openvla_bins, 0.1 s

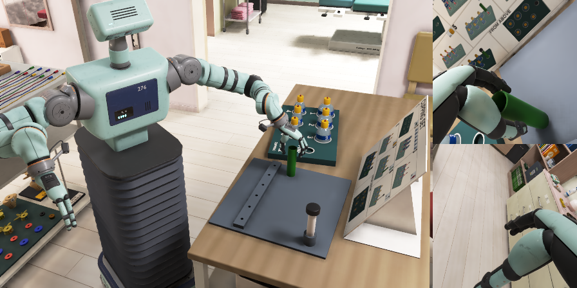R -380 176 1047, 3 84 53, 59 41 -69, 81, tips 13 -10 103, 18 89 104, 3 90 105. L 267 31 1471, 3 85 53, -96 -13 26, 45, tips 12 -10 104, 20 -68 105, 6 -69 106. Base. Camera 925, -3 -85 -53

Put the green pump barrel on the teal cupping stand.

128 128 128 128 128 128 255 128 128 128 128 128 128 128 128 128 128 128 128 128 128 128 145 128 128 128 128 128 128 128 128 128 128 128 128
